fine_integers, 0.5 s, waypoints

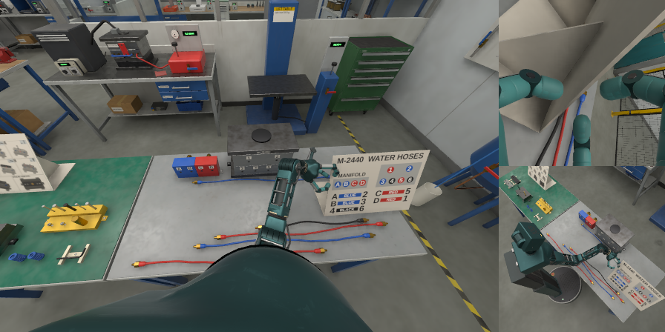R 577 -237 177, 7 -92 -38, -84 -26 48, 40, tips 0 -28 136, 24 14 136, -24 14 136. Base. Camera 104 16 767, 61 14 -78, 22 -98 0
57655,-23674,17743,18006,-9310,7189,3972,0,-2843,13620,2409,1391,13626,-2445,1412,13637,0,0,0

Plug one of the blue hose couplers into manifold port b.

57516,-21589,18569,17988,-9316,7169,4033,0,-2836,13620,2393,1416,13685,-2425,1421,13642,12,0,-1
